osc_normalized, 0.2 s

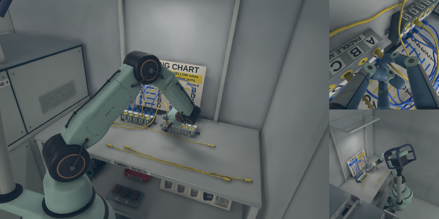R 542 -178 75, 59 57 -57, 39 42 82, 14, tips 0 28 101, 8 2 142, -8 1 143. Base. Camera -447 -423 712, 84 22 -49, 28 -96 4

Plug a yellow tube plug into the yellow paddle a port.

[0.003, -0.001, 0.011, 0.000, 0.000, 0.000, 0.84, 0.000, 0.000, 0.000, 0.000, 0.000, 0.000, 0.000, 0.000, 0.000, 0.000, 0.000, 0.000]
